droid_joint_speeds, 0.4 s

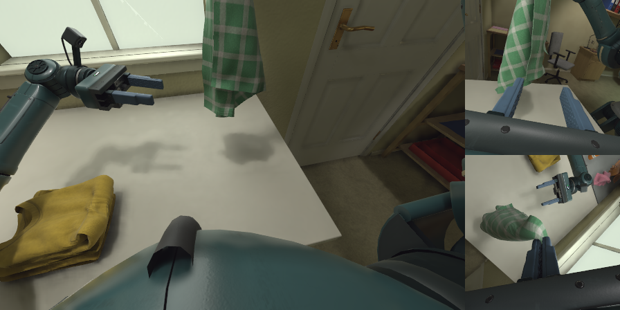R joints 125 15 -67 37 -68 114 -118, 507 -112 1290, 9 49 -87, 31 81 49, 2. L joints 61 31 -43 76 137 -82 -68, 495 64 1027, -29 -95 -10, -96 29 0, 56. Torso joints 299. Base. Head -14 48. Camera 105 -19 1225, 64 -16 -75, -24 -97 0

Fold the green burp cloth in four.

[0.00, 0.00, 0.00, 0.01, 0.00, 0.00, 0.00, 0.98, 0.00, 0.00, 0.00, 0.00, 0.00, 0.00, 0.00, 0.49, 0.000, 0.000, 0.000, 0.000, 0.00, 0.00]
